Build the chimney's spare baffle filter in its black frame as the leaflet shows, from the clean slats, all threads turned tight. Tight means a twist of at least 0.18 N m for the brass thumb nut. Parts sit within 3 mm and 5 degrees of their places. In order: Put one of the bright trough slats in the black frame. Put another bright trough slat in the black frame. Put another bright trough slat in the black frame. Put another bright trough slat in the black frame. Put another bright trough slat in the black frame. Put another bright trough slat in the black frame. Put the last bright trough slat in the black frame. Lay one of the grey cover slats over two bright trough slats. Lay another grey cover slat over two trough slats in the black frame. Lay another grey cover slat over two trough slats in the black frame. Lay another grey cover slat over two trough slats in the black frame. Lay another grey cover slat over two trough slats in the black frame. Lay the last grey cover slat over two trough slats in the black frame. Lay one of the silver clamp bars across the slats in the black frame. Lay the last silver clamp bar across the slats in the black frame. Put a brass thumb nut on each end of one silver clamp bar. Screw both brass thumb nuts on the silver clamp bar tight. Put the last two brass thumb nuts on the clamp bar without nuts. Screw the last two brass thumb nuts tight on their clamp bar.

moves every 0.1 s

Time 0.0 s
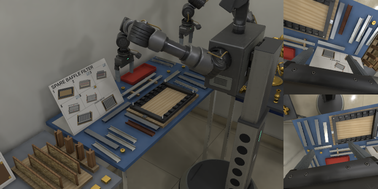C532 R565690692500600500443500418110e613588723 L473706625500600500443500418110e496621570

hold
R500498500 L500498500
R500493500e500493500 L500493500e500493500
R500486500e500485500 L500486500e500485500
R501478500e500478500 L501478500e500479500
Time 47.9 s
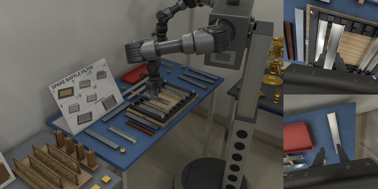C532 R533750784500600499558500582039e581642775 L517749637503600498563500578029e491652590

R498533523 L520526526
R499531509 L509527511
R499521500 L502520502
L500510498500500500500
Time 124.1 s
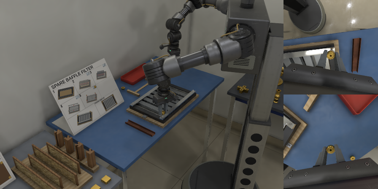C532 R553748735500600500462500593024e589639767 L525752601500600500414500449023e512657548

R521499445500450499500e482505489
R519500449500450500500e481509487
R520501453499450500500 L500499501
R519500454499450500500
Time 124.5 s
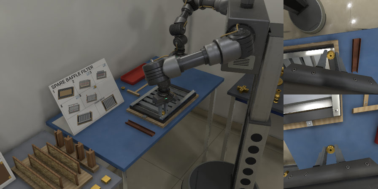C532 R560748715500600500412500547024e581642762 L525752601500600500414500449023e512657548

R519500454500451499500
R518500453500450500500
R518500452500450500500
R519499451500450500500e463510459
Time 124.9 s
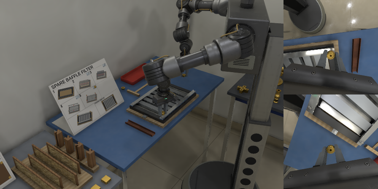C532 R567748697500600500402500480024e569646752 L525753601500600500414500449023e512657548

R521499448500451499500e458510448
R522500446500452499500
R521503446500457500500
R519506450500464500500
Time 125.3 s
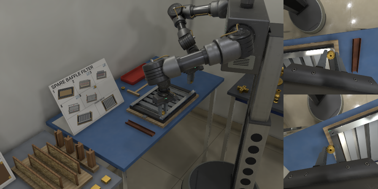C532 R575748676500600500433500426024e553651729 L525753601500600500414500449023e512657548

R514511465500477500500
R508514481500487500500
R504511494
hold
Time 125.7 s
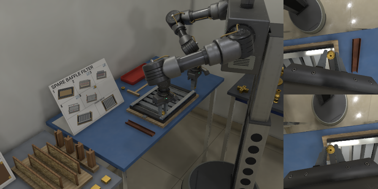C532 R578753668500600500447500415024e550658717 L525752601500600500414500449023e512657548

hold
R500500500500500500500
hold
hold
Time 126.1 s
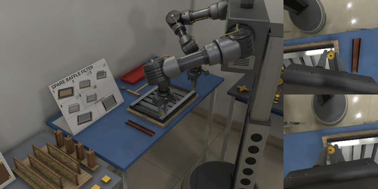C532 R578753668500600500447500415024e550658717 L525753601500600500414500449023e512657548

R500501500 L500501500
R500502500 L500503500
R500503500 L500504500
R500504500 L501504500
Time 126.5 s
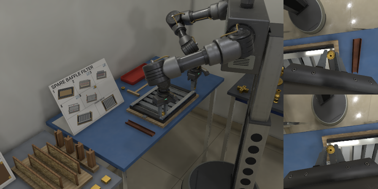C532 R578754668500600500447500415024e550659717 L525754601500600500414500449023e512658548

R500505500 L501505500
R500506500 L500506500
R501506500 L500506500
R501505500 L500505500
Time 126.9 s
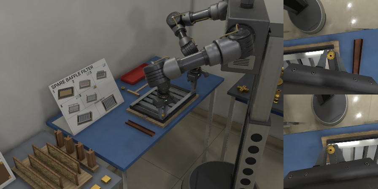C532 R578756668500600500447500416024e551661717 L525756601500600500414500449023e512659548

R500503500
hold
hold
R500501500500524500500 L500501499500523500500
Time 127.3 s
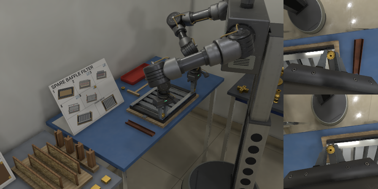C532 R578756668500600500445500416024e551661718 L525756601500600500413500450023e513660548

R501501500500549500500e502504502 L500501499500546500500
R501501500500563500500 L500501499500559500500e496489506
R501501500500565500500 L500501499500562500500
R501501500500565500500 L500501499500562500500
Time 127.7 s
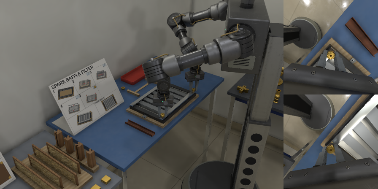C532 R578756668500600500401500485024e552663718 L525756601500600500404500527023e511656550

R501501500500564500500e503504503 L500501499500561500500e496489507
R501501500500564500500 L500501499500561500500
R501501500500565500500 L500501499500562500500
R500501500500565500500 L500501499500561500500e497489509
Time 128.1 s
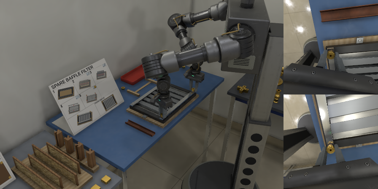C532 R578756668500600500425500566024e553664720 L525756601500600500455500589023e510652553

R500501500500564500500 L500501500500561500500
R500501500500565500500e502504501 L500501500500562500500e498494506
R500501500500566500500 L500501500500562500500
R500501500500566500500 L500501500500561500500e500500502
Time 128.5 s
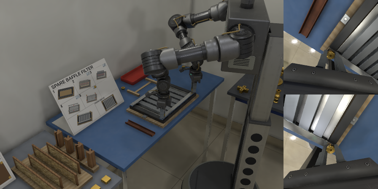C532 R578756668500600500504500600024e554666720 L525756601500600500537500593023e509649556

R500501500500565500500 L500501500500561500500e501503498
R500501500500564500500 L500501500500561500500
R500501500500565500500e502503501 L500501500500561500500e501502499
R500501500500565500500e495495496 L500501500500561500500
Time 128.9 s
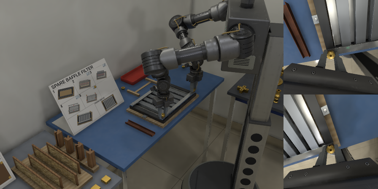C532 R578756668500600500579500561024e556667721 L525756601500600500593500536023e509649556

R500501500500564500500e494493495 L500501500500561500500e500502498
R500501500500564500500 L500501500500561500500e500501499
R500501500500565500500 L500501500500561500500
R500501500500565500500 L501501500500561500500e501503500
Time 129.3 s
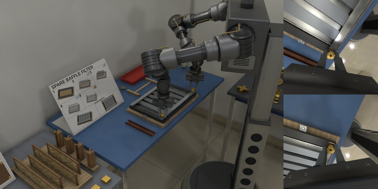C532 R578756668500600500597500477024e554666720 L525756601500600500589500454023e509648556

R500501500500565500500 L501501500500561500500
R500501500500564500500 L501501499500560500500
R500501500500561500510e503504503 L501501499500558500510
R500501500500541500505 L501501499500539500506
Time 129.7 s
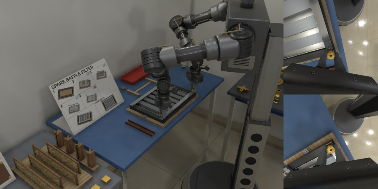C532 R578756668500600500548500412027e556668721 L525757601500600500529500404029e509647557

hold
L499500501500503500500
hold
hold
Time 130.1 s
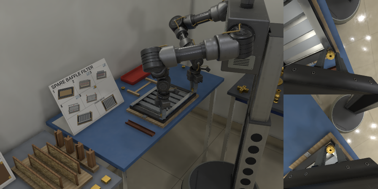C532 R578757668500600500542500409029e556668721 L525757601500600500523500403029e509646558

hold
hold
hold
R500500500500477500500 L500499499500476500500
R501499500500453500500 L500499499500453500500
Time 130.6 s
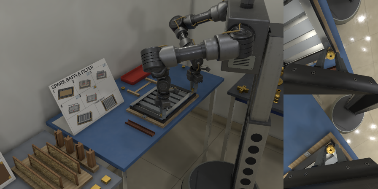C532 R578757668500600500551500414029e556668721 L525757601500600500532500405029e509647558

R501499500500440500500e496495498 L500499500500439500500
R500499500500438500500 L500500500500438500500
R500500500500439500500 L500500500500439500500
R500500500500438500500e497496498 L500500500500439500500e503510492
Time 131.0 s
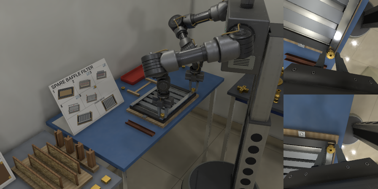C532 R578756668500600500598500479029e555667721 L525756601500600500592500460029e510652553

R500500500500438500500 L500500500500438500500
R500500500500438500500 L501500500500438500500
R501500500500439500500e497496498 L501500500500438500500
R500500500500439500500 L500500500500438500500
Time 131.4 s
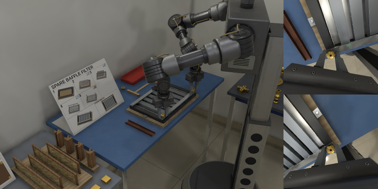C532 R578756668500600500580500560029e554665720 L525756601500600500590499543029e511656550

R500500500500439500500 L499500500500439500500
R500500500500438500500 L500500500499438500500e503508497
R500500500500438500500 L500500500499439500500
R500500500500439500500e496494497 L501500501500439500500
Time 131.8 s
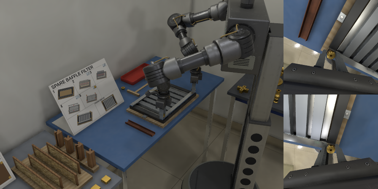C532 R578756668500600500509500600029e553664719 L525756601500600500529500596029e513660548

R500500500500438500500 L501501500500438500500
R500500500500438500500 L500500500500438500500
R501500500500438500500 L500500499499439500500e501503500
R501500500500438500500 L500500500500439500500e499497502
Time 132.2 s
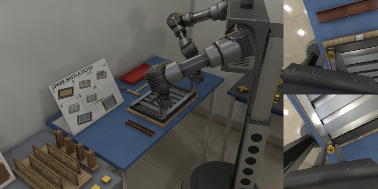C532 R578757668500600500431500572029e552662718 L525756601500600500447500585029e514663546

R500500500500439500500 L500500501500439500500
R500500500500439500500e502502503 L500500500500438500500e499499501
R500500500500439500500 L500500500500439500500
R500500500500438500500 L500499500500438500500e500501500
